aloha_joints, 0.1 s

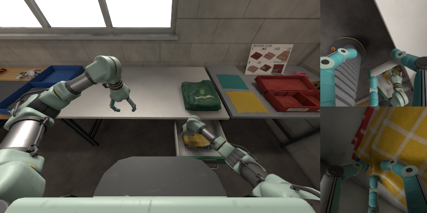R joints 28 24 -47 76 53 -85 -120, 514 -208 714, 22 -1 -97, -97 0 -22, 31, tips 0 -23 146, 20 12 147, -20 12 147. L joints 72 38 -63 110 127 -134 -65, 488 183 1070, 9 -3 -100, 100 0 9, 73, tips 0 45 147, 39 -22 147, -39 -22 147. Torso joints 474. Base. Head 0 49. Camera 105 0 1507, 66 0 -75, 0 -100 0
[1.261, 0.669, -1.100, 1.926, 2.217, -2.333, -1.131, 0.52, 0.000, 0.045, 0.147, 0.039, -0.022, 0.147, -0.039, -0.022, 0.147, 0.495, 0.416, -0.822, 1.327, 0.930, -1.486, -2.087, 0.22, 0.000, -0.023, 0.146, 0.020, 0.012, 0.147, -0.020, 0.012, 0.147, 0.474, 0.000, 0.000, 0.000, 0.000, 0.849]

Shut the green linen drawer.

[1.261, 0.669, -1.100, 1.926, 2.217, -2.333, -1.131, 0.52, 0.000, 0.045, 0.147, 0.039, -0.022, 0.147, -0.039, -0.023, 0.147, 0.501, 0.413, -0.822, 1.315, 0.931, -1.480, -2.094, 0.22, 0.000, -0.024, 0.147, 0.020, 0.012, 0.147, -0.020, 0.012, 0.147, 0.474, 0.000, 0.000, 0.000, 0.000, 0.849]
